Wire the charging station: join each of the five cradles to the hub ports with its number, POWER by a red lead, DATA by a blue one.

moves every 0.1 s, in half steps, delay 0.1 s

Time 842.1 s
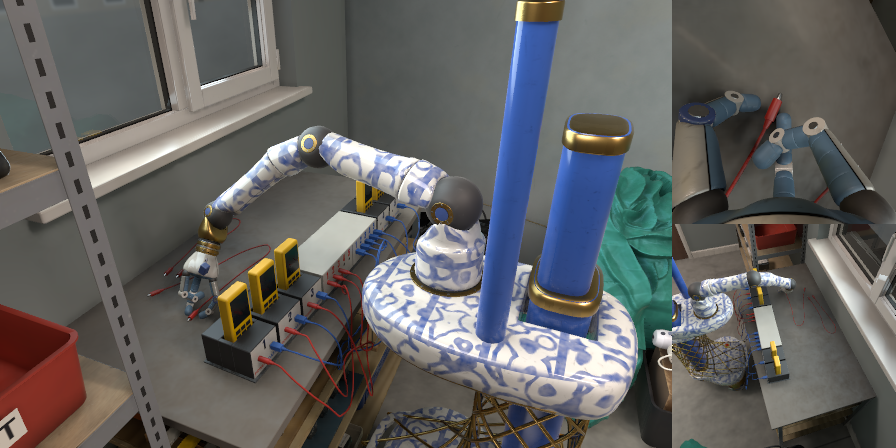C528 R403683486470579446406485530026t500463641i482490595m496502644e488588510

Rt500502498
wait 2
Rt500501500m500501501
hold
Rm499501502
Rm498501502
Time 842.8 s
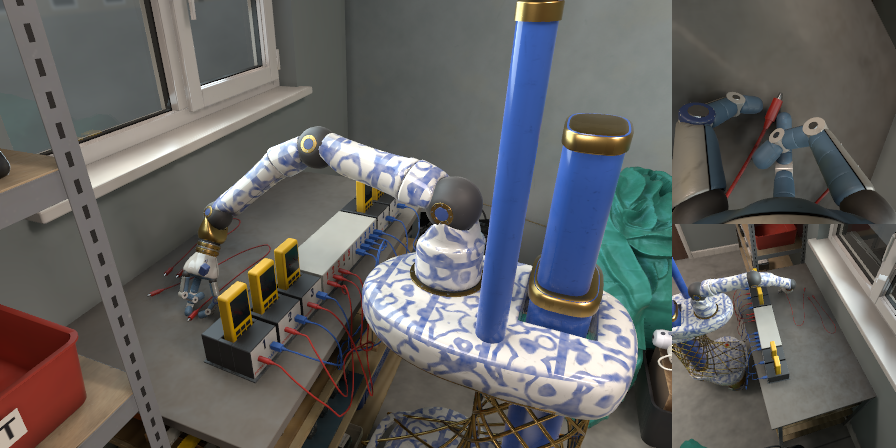C528 R402683486470579446406485530023t500466639i482490595m497502645e488588510

hold
Rm497501501
hold
R500498500m496501500
Rm496500500
Rm497500499
Rm499499499
Rm501499500
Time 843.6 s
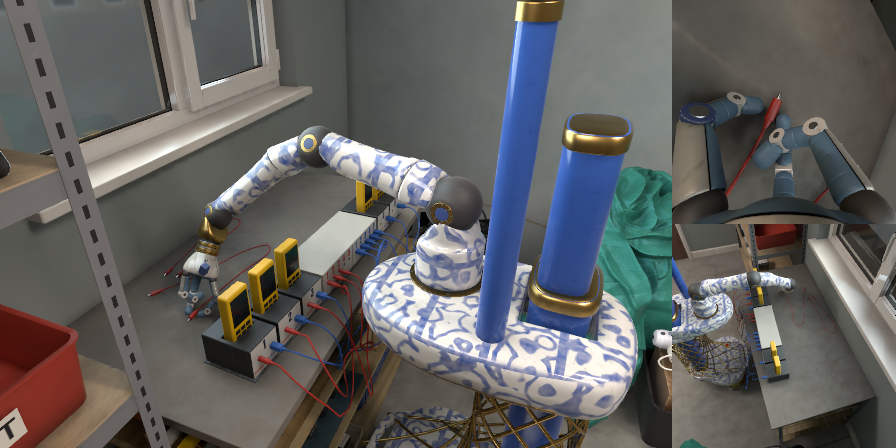C528 R402683486470579446406485530024t500466639i482490595m495502644e488588510

Rm502500501
hold
Rt500496501
Rt500494502
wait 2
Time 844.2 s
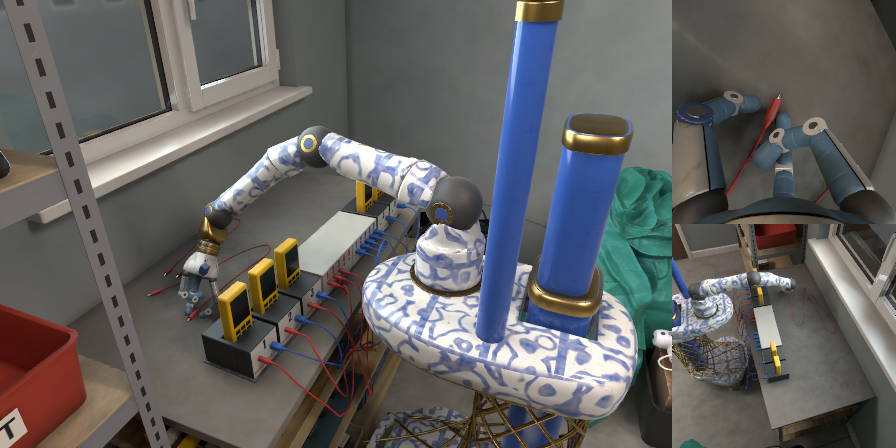C528 R402683486470579446406485530027t500461640i482490595m496502644e488588510

hold
Rt500498500
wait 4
Rt500505500
Rt500514500
hold
hold
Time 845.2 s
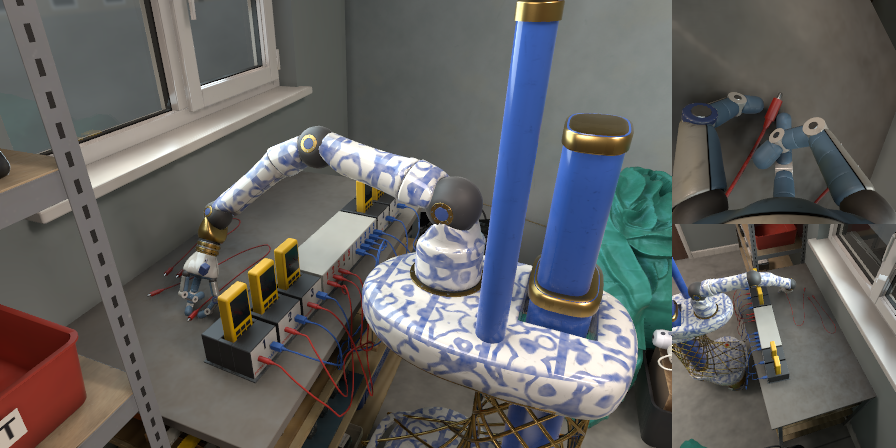C528 R402683486470579446406485530020t500472640i482490595m496502644e488588510

hold
hold
hold
hold
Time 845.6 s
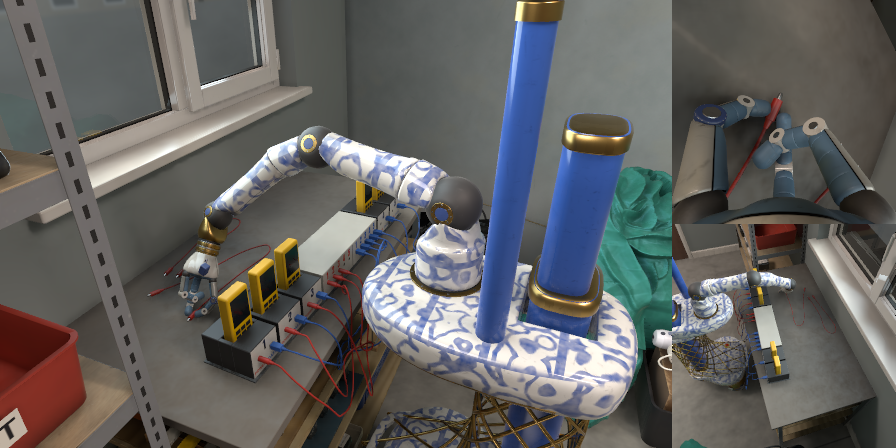C528 R402683486470579446406485530018t500475640i482490595m496502644e488588510

hold
Rt500516500
hold
Rt500517499
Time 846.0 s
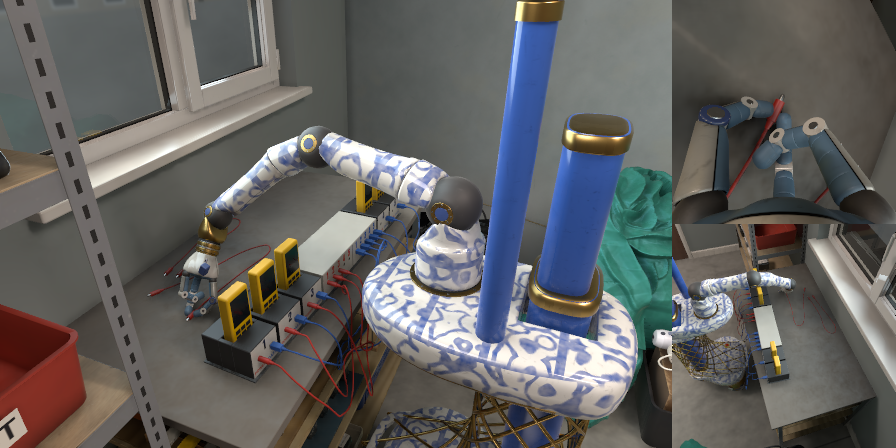C528 R402683486470579446406485530013t500484641i482490595m495505645e488588510

Rt500520494m501496498
Rt500522489m503490496
Rt500524486m504483493
Rt500519488m508478490
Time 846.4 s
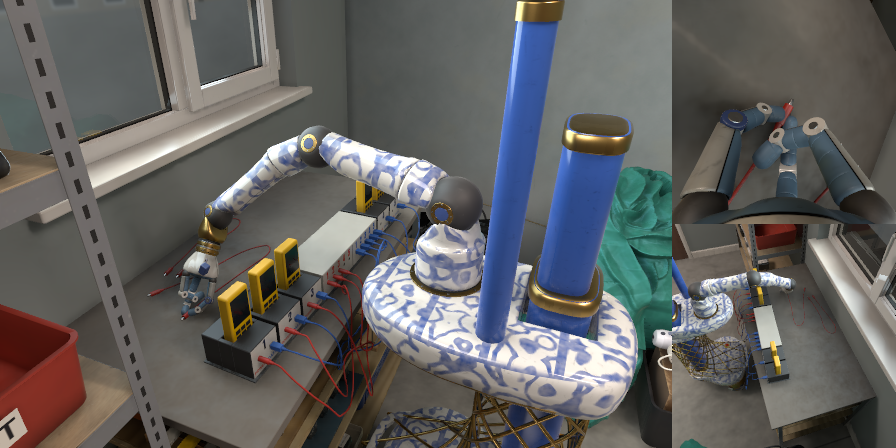C528 R403683486470579446406485530012t500494641i482490595m495513646e488588510

Rt500515490m510477489
Rt500509493
hold
hold
